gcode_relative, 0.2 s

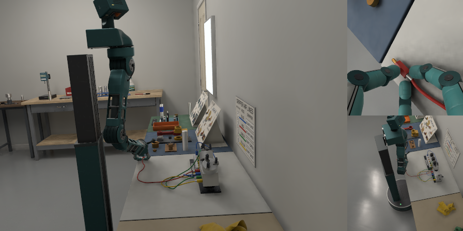R 140 280 19, 7 64 -76, -9 -76 -65, 16, tips 0 -17 152, 14 8 152, -14 8 152. Base. Camera 158 -1512 646, 10 97 -20, 99 -12 -6

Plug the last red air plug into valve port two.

G91 G1 X-0.4 Y0.3 Z0.6 A0.3 B-0.1 C0.0 S18.2
